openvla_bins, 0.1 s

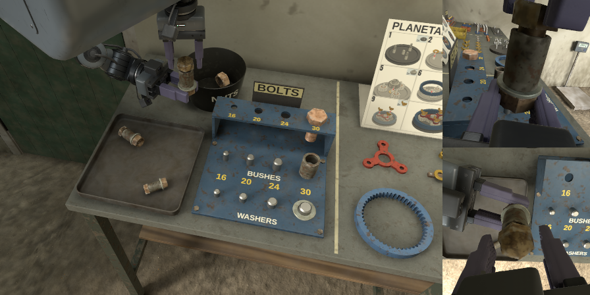R -81 -195 824, 0 62 78, 100 -2 2, 52. L -80 -139 897, 89 37 -28, -46 69 -56, 35. Base. Camera 804, 1 -62 -78

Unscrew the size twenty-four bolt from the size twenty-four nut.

128 128 128 128 128 128 62 128 128 128 128 128 128 69 128 128 128
